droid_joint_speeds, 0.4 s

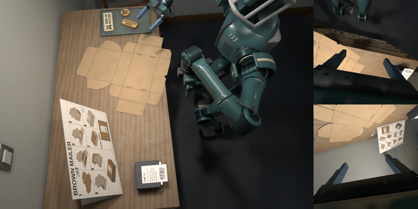R joints 55 56 -40 128 56 -55 41, 507 -135 1109, 74 55 -38, -52 83 20, 110. L joints 132 58 -105 119 -60 98 -119, 347 231 1110, 0 0 -100, 0 100 0, 110. Torso joints 373. Base. Camera 517 761 2083, -3 -41 -91, -100 8 0

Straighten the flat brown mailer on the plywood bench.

[-0.17, 0.04, 0.15, 0.04, 0.42, -0.73, 0.54, 0.00, 0.00, 0.00, 0.00, 0.00, 0.00, 0.00, 0.00, 0.00, -0.002, 0.000, 0.000, 0.000]
